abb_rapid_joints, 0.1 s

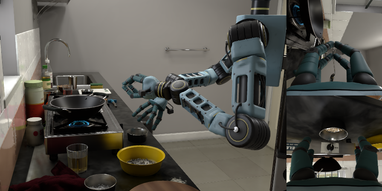R joints 34 33 -66 105 -146 47 106, 478 12 86, 44 53 -72, -77 64 0, 112, tips 19 -65 132, 19 66 131, -19 65 131, -19 -65 131. L joints -13 28 -26 132 134 32 63, 498 138 265, 98 -17 0, 0 4 100, 0, tips 18 5 131, 19 -7 131, -19 -8 131, -19 5 130. Torso joints 809. Camera 10 1209 493, 36 -91 -22, -93 -37 2
T_ROB_R: MoveAbsJ [34.2,33.3,-65.6,105.3,-146.4,47.4,105.8], vmax, fine, tool0;
T_ROB_R: g_MoveTo 111.7;
T_ROB_R: Set_thumb [18.5,-64.8,131.5];
T_ROB_R: Set_index [18.6,65.7,131.2];
T_ROB_R: Set_middle [-18.6,65.0,131.1];
T_ROB_R: Set_ring [-18.6,-65.4,131.2];
T_ROB_L: MoveAbsJ [-13.5,28.5,-25.6,131.5,134.2,31.7,63.1], vmax, fine, tool0;
T_ROB_L: g_MoveTo 0.0;
T_ROB_L: Set_thumb [18.1,5.4,130.7];
T_ROB_L: Set_index [18.6,-6.7,131.1];
T_ROB_L: Set_middle [-18.6,-8.0,130.6];
T_ROB_L: Set_ring [-18.6,4.5,129.7];
Set_torso [809.4];

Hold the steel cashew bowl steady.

T_ROB_R: MoveAbsJ [34.0,32.4,-65.9,103.8,-146.8,46.6,105.5], vmax, fine, tool0;
T_ROB_R: g_MoveTo 106.2;
T_ROB_R: Set_thumb [18.5,-60.7,131.4];
T_ROB_R: Set_index [18.6,61.5,131.1];
T_ROB_R: Set_middle [-18.6,60.8,131.0];
T_ROB_R: Set_ring [-18.6,-61.2,131.1];
T_ROB_L: Set_thumb [19.1,-13.7,119.8];
T_ROB_L: Set_index [18.6,24.7,109.7];
T_ROB_L: Set_middle [-18.6,22.3,110.0];
T_ROB_L: Set_ring [-18.6,-17.5,116.7];
